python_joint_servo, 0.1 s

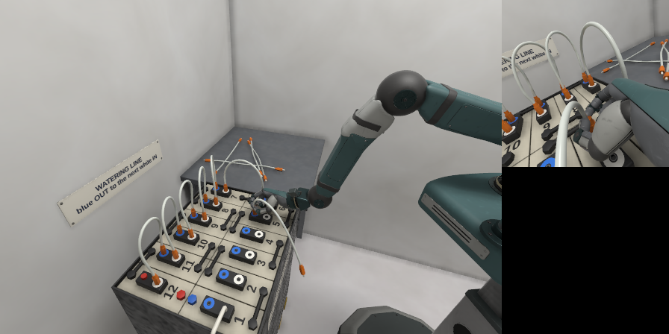R joints -67 67 98 -52 71, 291 631 907, -26 83 -49, 95 31 1, 0, tips 19 39 103, 19 56 105, 6 45 63. Torso joints 744. Base. Camera -321 678 1479, 84 -7 -54, -8 -100 -1
arm.servo_j([-1.165, 1.165, 1.712, -0.910, 1.237])
arm.gripper.move(0.000)
arm.move_thumb(0.019, 0.039, 0.103)
arm.move_index(0.019, 0.056, 0.105)
arm.move_middle(0.006, 0.045, 0.063)
torso.move(0.744)
base.move(0.000, 0.000, 0.000)

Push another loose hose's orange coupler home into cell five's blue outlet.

arm.servo_j([-1.170, 1.216, 1.674, -0.910, 1.242])
arm.move_thumb(0.022, 0.062, 0.089)
arm.move_index(0.024, 0.033, 0.091)
arm.move_middle(0.006, 0.045, 0.062)
